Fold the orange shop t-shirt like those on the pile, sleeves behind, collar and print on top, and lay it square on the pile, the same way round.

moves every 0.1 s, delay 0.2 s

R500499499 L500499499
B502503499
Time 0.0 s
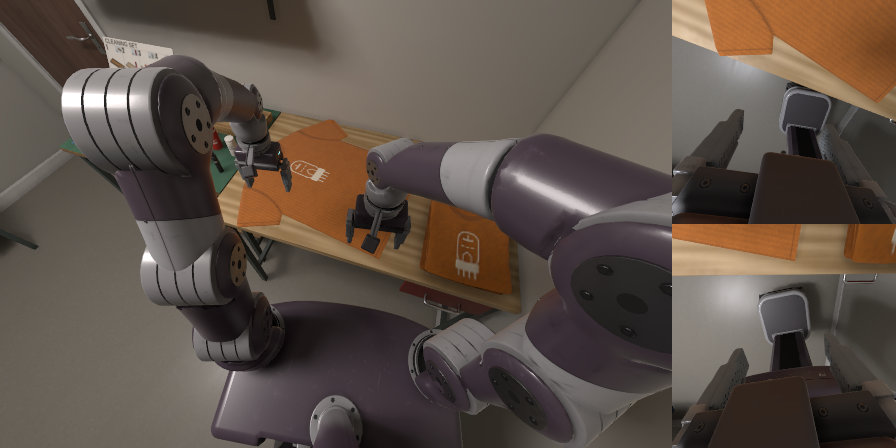C556 R524621322500600501599500486094e551530267 L458624364500600500599500486094e461534303

B507509496
B514518493
B520528489
B526536486
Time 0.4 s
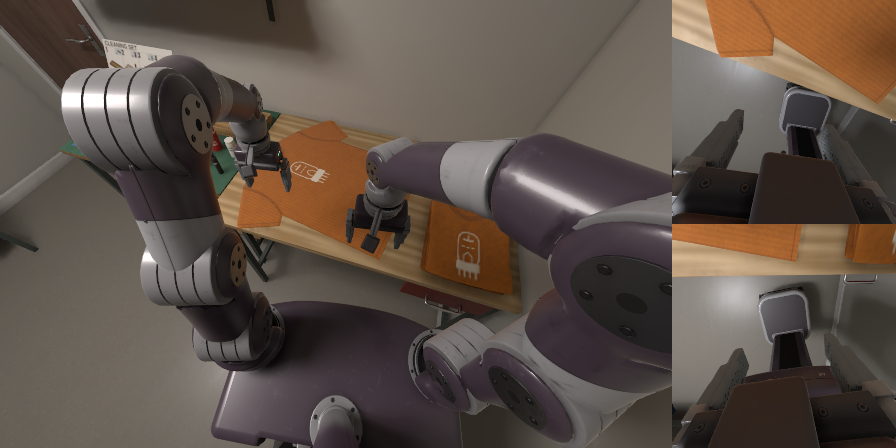C556 R524621322500600501599500486094e550530269 L458623365500600501599500487094e459534305

B532543483
B537548482
B540553480
B541554479
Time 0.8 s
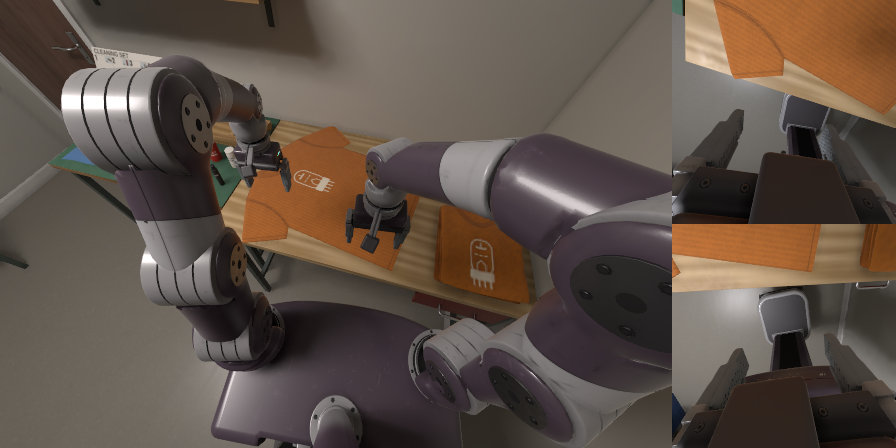C556 R524621322500600501599500486094e551530268 L458624364500600500599500487094e460534304

R500500500 B541555478
B540554479
B538551480
B535547482
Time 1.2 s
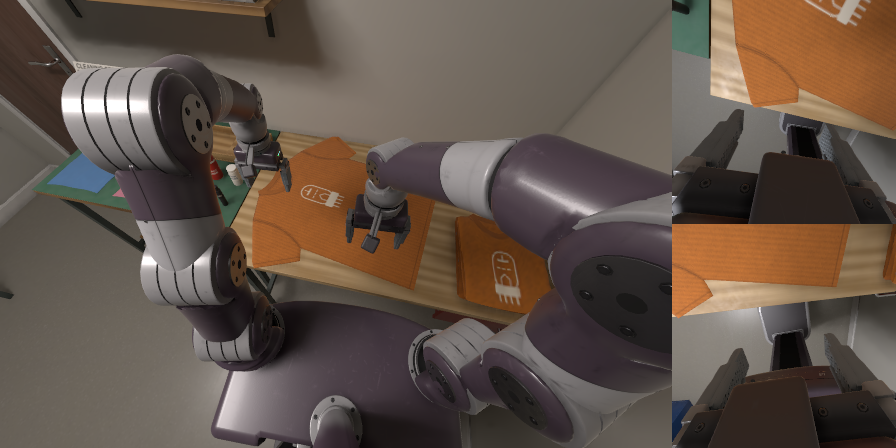C556 R524621322500600501599500486094e552530267 L458624364500600500599500486094e461534303

B531541484
B525533487
B519525490
B512516494
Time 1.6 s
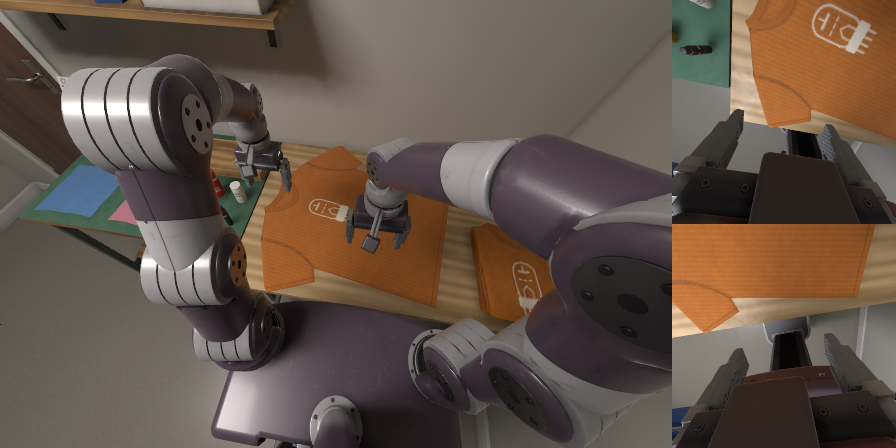C557 R525621321500600500599500486094e553529266 L459624364500600500599500486094e462534302

hold
hold
hold
hold
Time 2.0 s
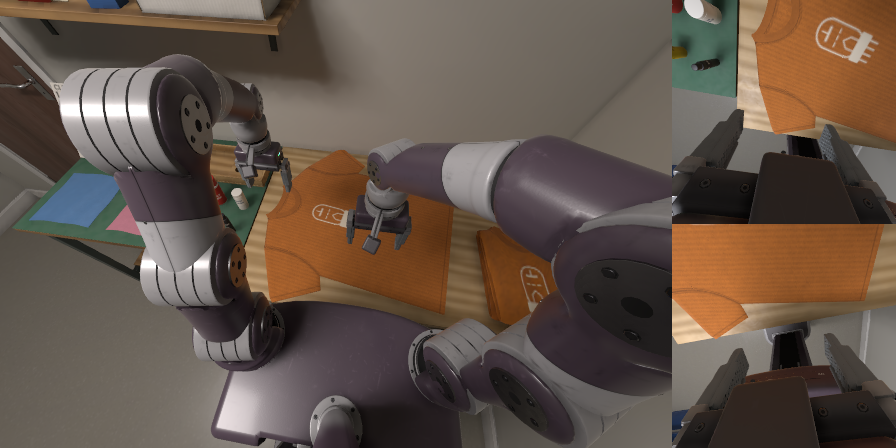C557 R525621321500600501599500486094e552529266 L459624363500600500599500486094e462534302

hold
hold
hold
hold
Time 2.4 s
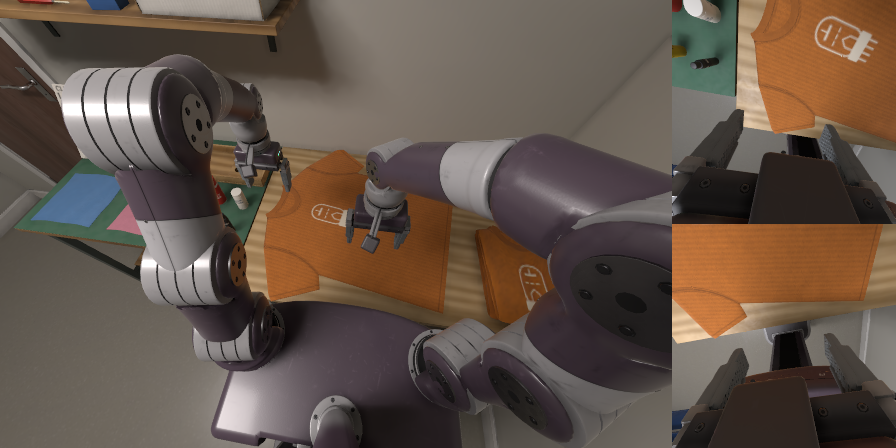C556 R524621322500600501599500486094e551530267 L458624364500600500599500487094e461534303

hold
R501497499 L501497499
R500491499e500492500 L500491499e500492500
R500483499e500483500 L500483499e500483500
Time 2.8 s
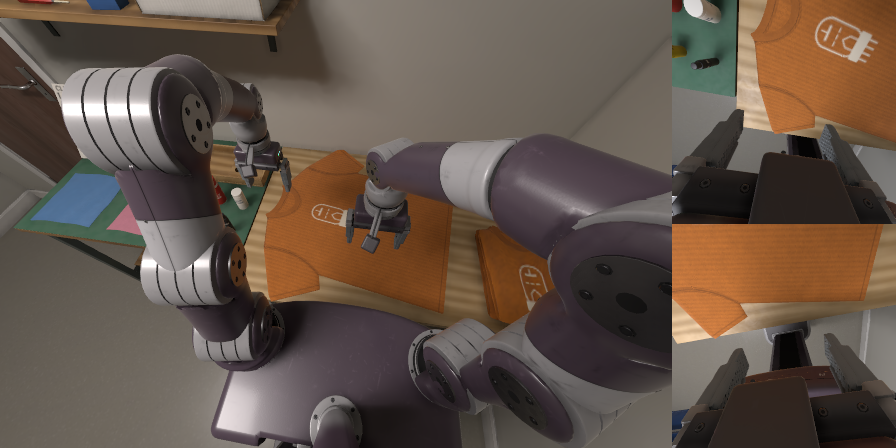C556 R524621322500600501599500486094e551530267 L458624364500600500599500487094e461534303

R500476499e500477500 L500476499e500477500
R501472499e501477498 L501472498e500476498
R500473499e501477498 L501472499e500476498
R500476499e500477500 L500475499e500477500
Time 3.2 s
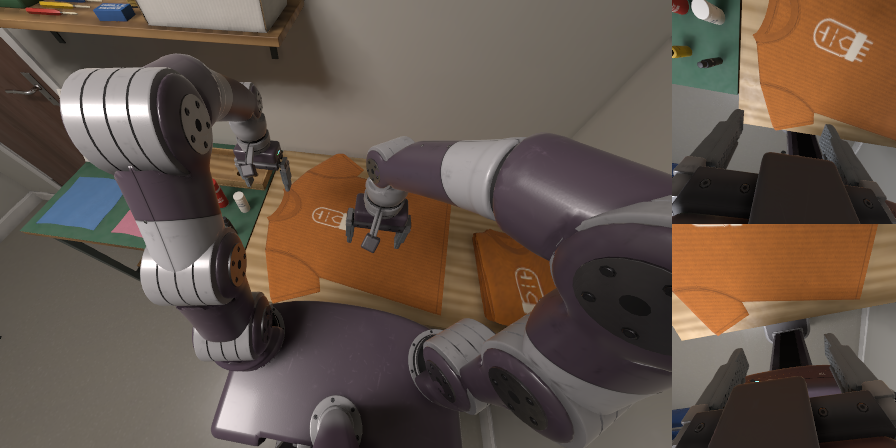C556 R524620322500600501599500486094e552529267 L458623364500600500599500486094e461534303

R500477499e500477501 L500477499e500477500
R501480499e499477502 L500480499e500479501
R501488499e498482503 L500487499e500483503
hold
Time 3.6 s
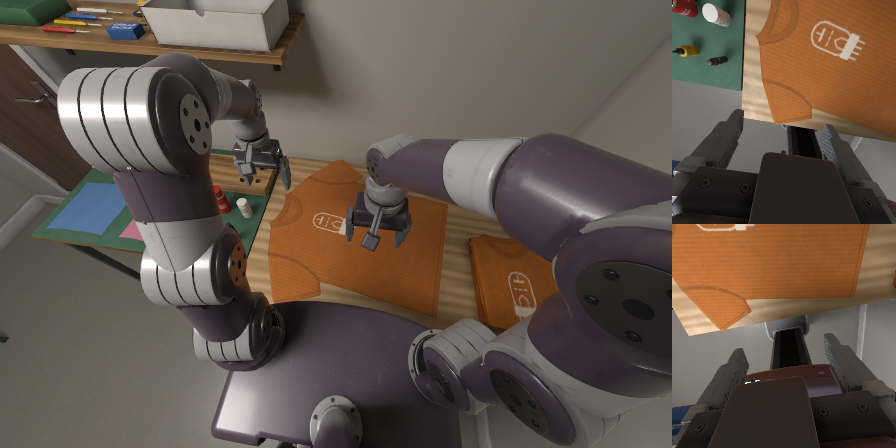C556 R524620322500600501599500486094e552529267 L458623364500600500599500486094e461534303

R500499499
hold
L501498499
hold
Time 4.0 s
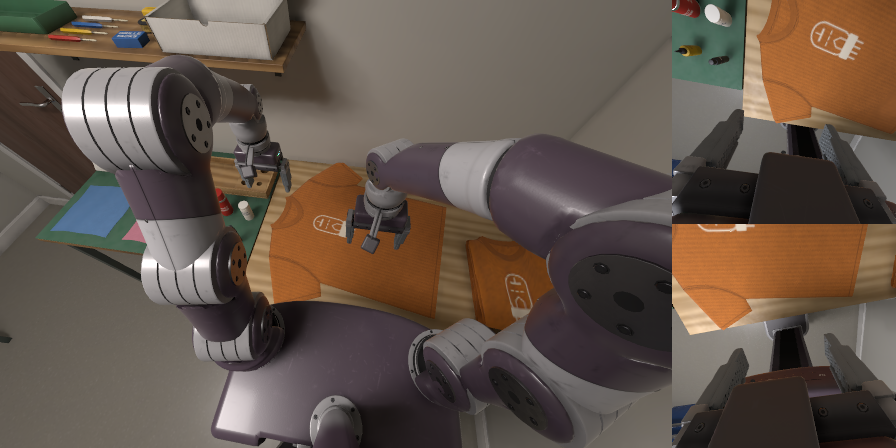C556 R524621322500600501599500486094e551530267 L458624364500600500599500487094e461534303

R501500499 L500500499500501500500
R503502499500498500500 L500503499500502500500
R506507499500496500500 L499507500500504500500
R510512500500494500500 L498511501500507500500
R515518501500492500497e498499508 L498517501500511500497
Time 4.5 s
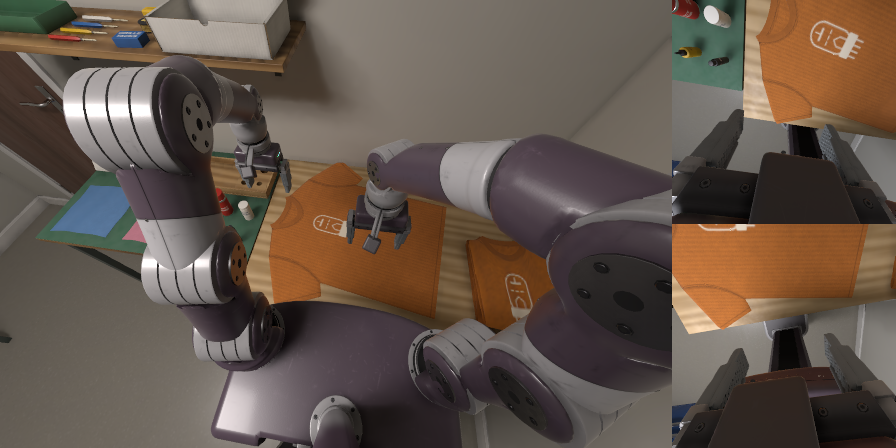C556 R525623322500600501599500489094e551530268 L458626364500600500599500483094e461534304

R519524501500489500500e498500511 L497523502500514500500
R521527501501487500500e498502514 L496526503500516500500
R523529501501486500500e499504516 L495528503501517500500
R523529501501486500496 L496528503501518500496
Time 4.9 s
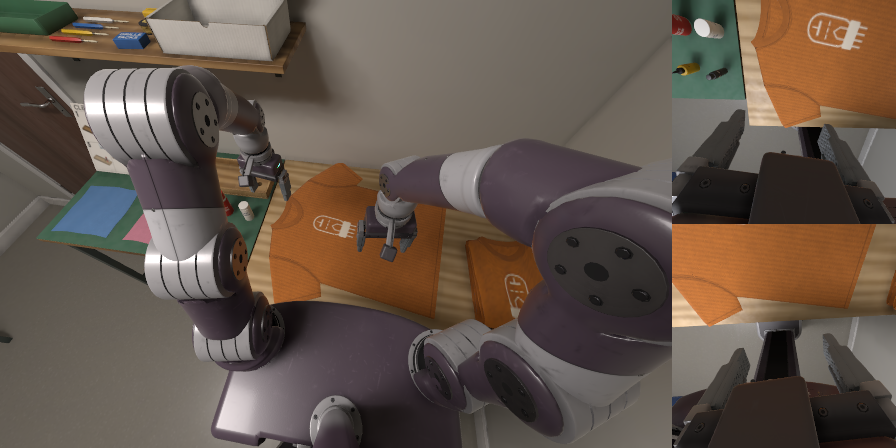C556 R532633323500600500600500504091e551531272 L456636366500600499594500465091e460538310

R523529501500486499500 L496528502501518500500
R524529501500486499500 L496527502501518500500
R524530501501485500500 L495528502500517500500
R523530501501485500497 L495528503500517501497
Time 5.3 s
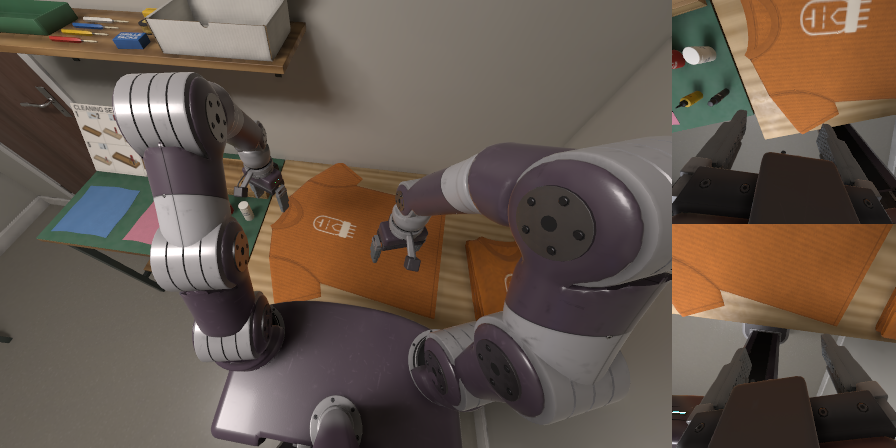C556 R542646324500600500597500524087e551534281 L454648367500600500581500442087e458542317

R523529501501486499500 L496528503501517501500
R523529502501486499500 L496528502501518500500
R523529501500486500500 L495528502500518500500
R523530501500486500496 L495528502500517500496
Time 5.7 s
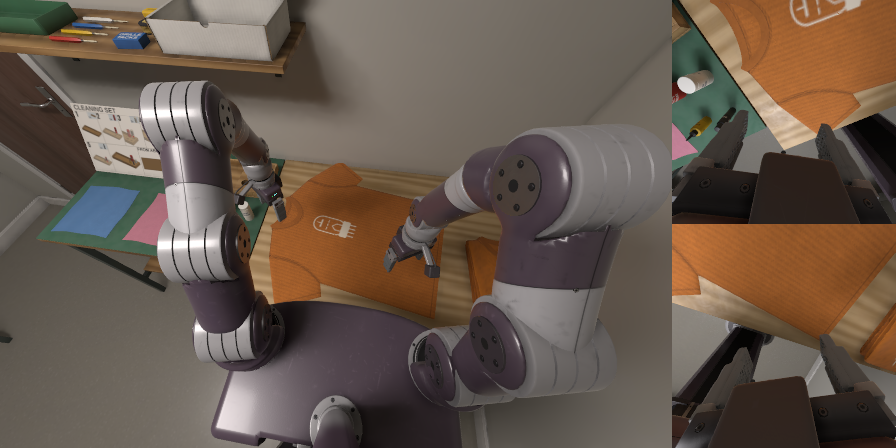C556 R552659324500600500590500544084e553539292 L452661369500600500564500423084e457549325

R523530502501486499500e514519531 L496528503501517500500e498511509
R524530502501485499500 L496528503501517500500
R524529502501485500500 L495528503500518500500
R523529501501486500497 L495529502500518500497
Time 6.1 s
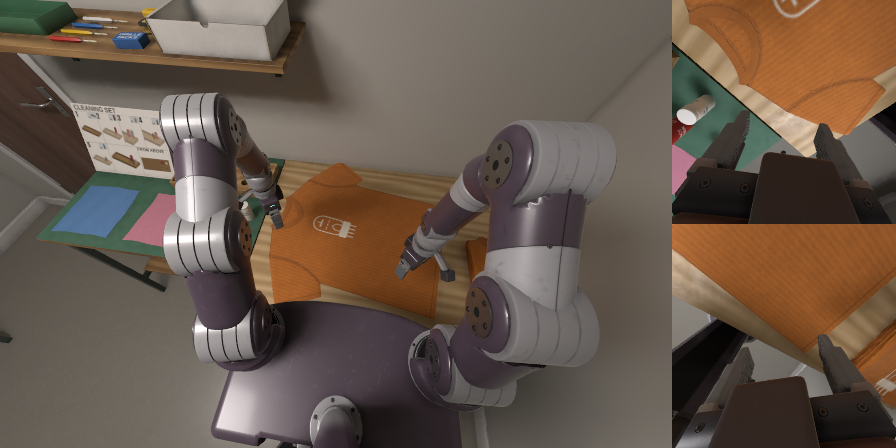C556 R561672325500600500579500562080e559548305 L450673370500600500542500409080e455557332

R523530501501486499500 L496528502501517500500
R523530501500486499500 L496528503501517500500
R523530502500486500500 L495528503500518500500
R523530502501486500496 L495529503500518500496
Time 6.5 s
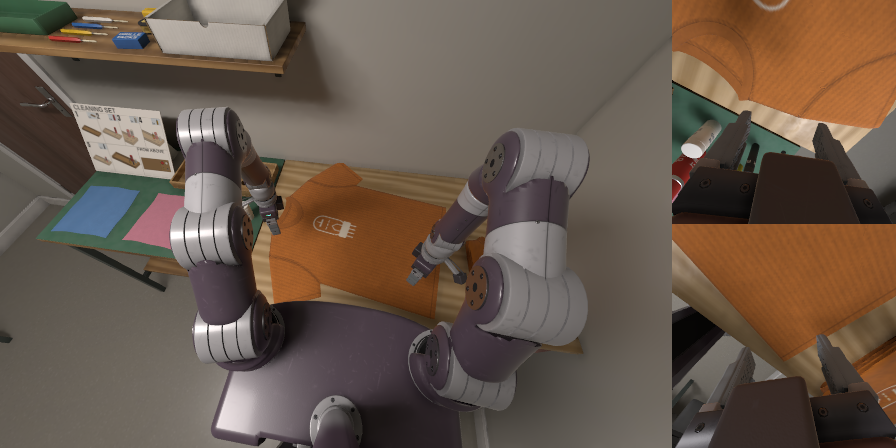C556 R571685326500600500564500576077e568558314 L448685372500600500518500402077e453567338

R523530503501486500500e521530506 L496528503501517500500e498515508
R523529503501486500500e519531500 L496528502501517500500e498512507
R523528503501486500500 L495527502501517500500
R521525502501487500497 L495525503500515500497
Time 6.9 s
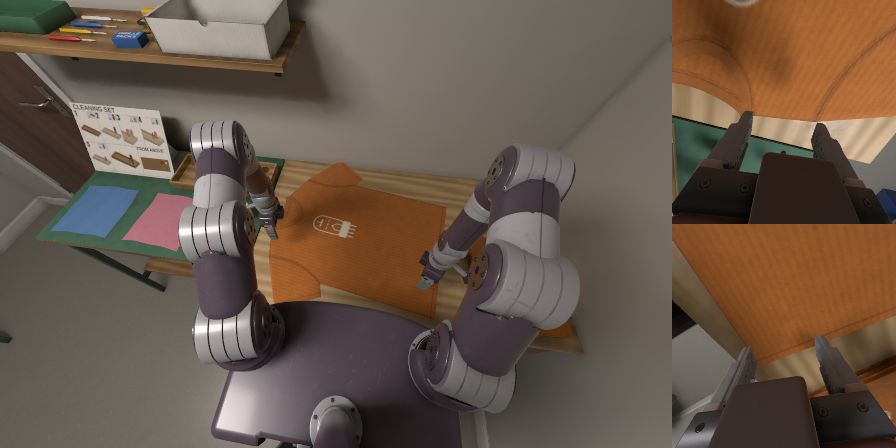C557 R580696327500600500548500588073e577570318 L446696373500600500492500400073e451576343

R517521502500489500500 L496522502500513500500
R514515502500492500500 L498516501501510501500
R509509501500495500500 L498510500501506500500
R505505501501497500500 L499504500500503500500
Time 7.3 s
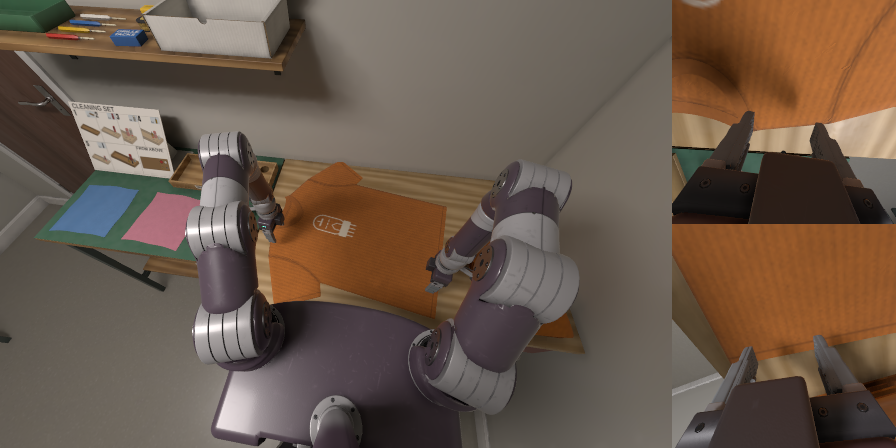C557 R587706328500600500533500594070e584579320 L445706374500600500473500404070e449584346

Re495505489 L499501499
Re493503488
Re493502487 L500499499501500500500
R500499499e493502487
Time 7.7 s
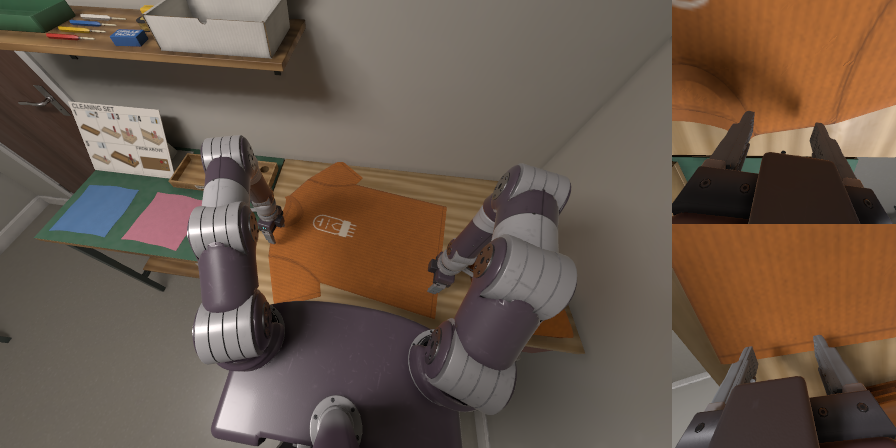C557 R589707328500600500530500595070e585580321 L444707375500600500470500405070e449586347

Re493502488
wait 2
R501502499 L500502499
R501505499 L499505499
R502510498 L499510498
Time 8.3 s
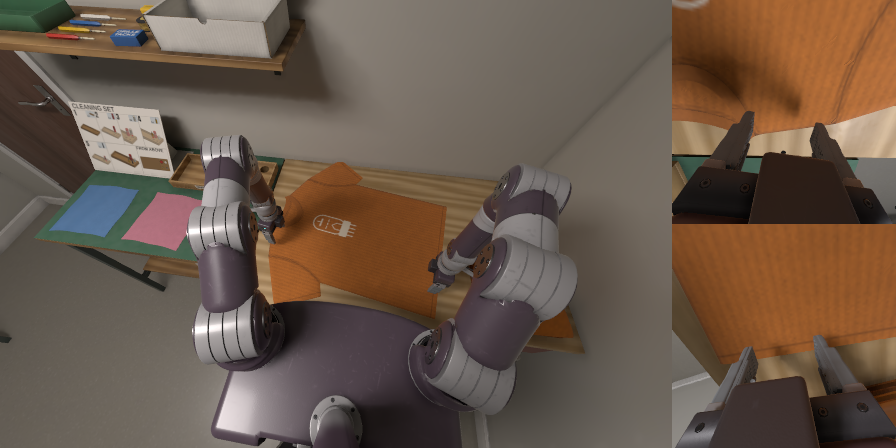C557 R589707328500600500530500595070e586581321 L444707375500600500470500405070e449586347

R503514498 L499514498
R503516498 L499515498
R503515498 L498515498
R502511498 L498511499
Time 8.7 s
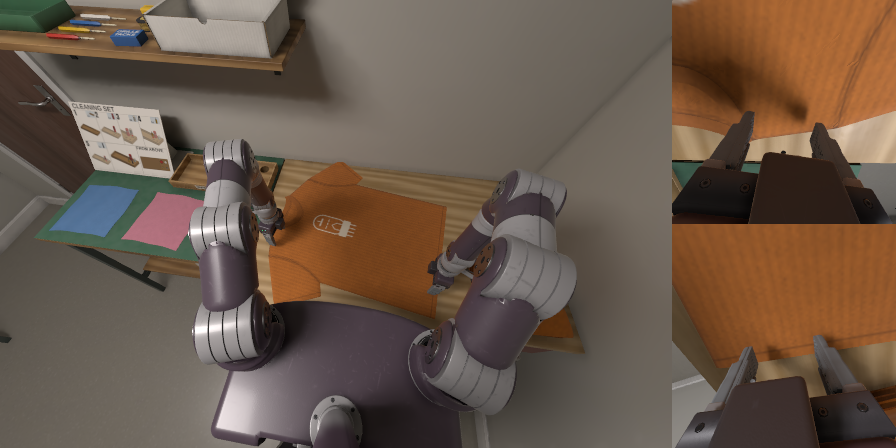C557 R590712328500600500530500595070e587586321 L444712374500600500470500405070e449591348

R501507498 L499508498
R501503499
hold
hold
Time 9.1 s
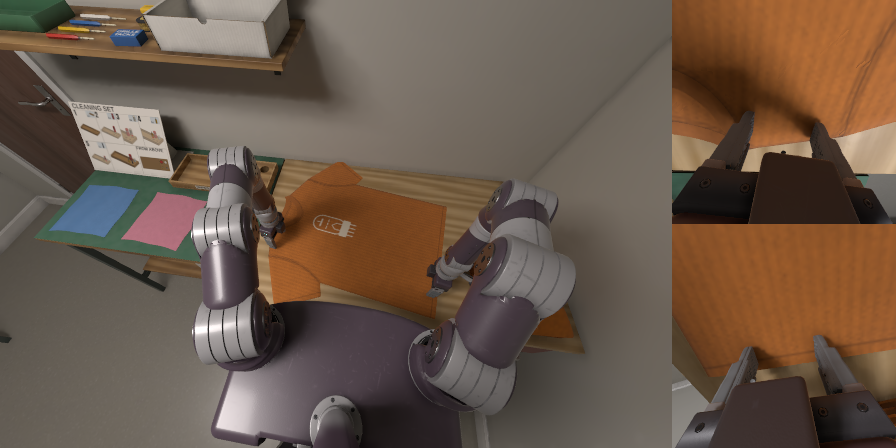C557 R590717327500600500531500595070e587590320 L443717374500600500470500405070e448595348

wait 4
R500498498 L500498499
hold
R499499499
hold
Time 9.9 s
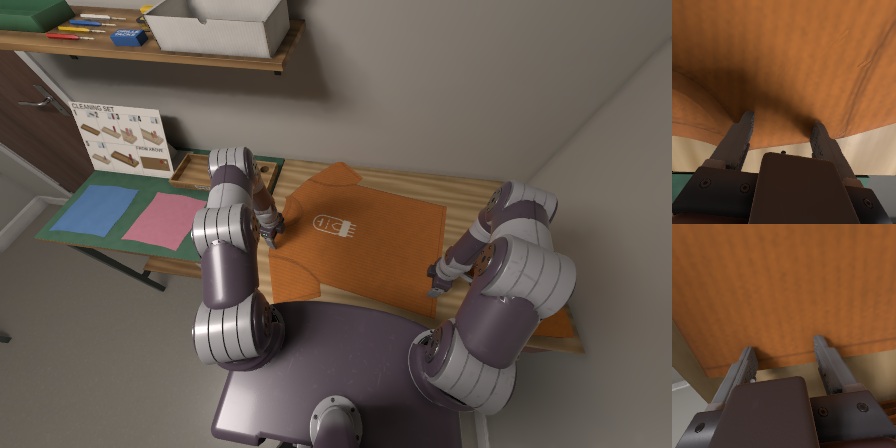C557 R591717327500600500530500595070e587590320 L443717374500600500470500405070e448594348

hold
R500501499 L500501499
L500502499
R500501499
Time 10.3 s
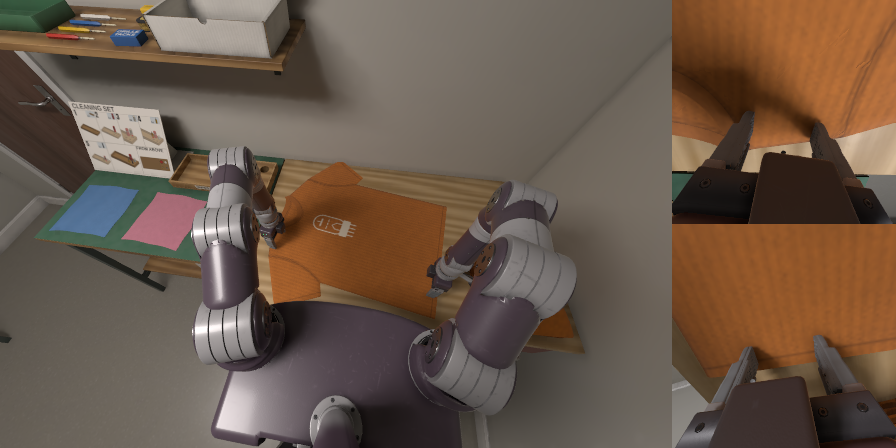C557 R590717327500600500530500595070e587590320 L443717374500600500470500405070e448594349

hold
hold
hold
R500500499 L500500499
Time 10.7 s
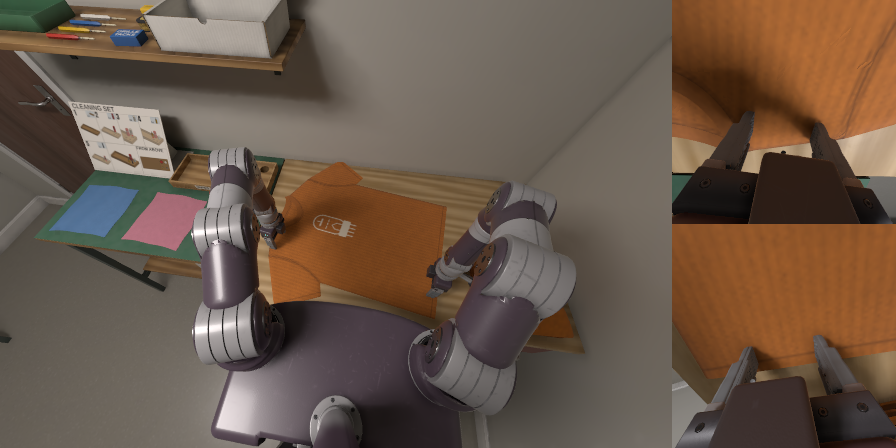C557 R590717327500600500530500595070e587590320 L443717374500600500470500405070e448595349

R500501499 L500501499
R500501499 L500501499
hold
R500500499
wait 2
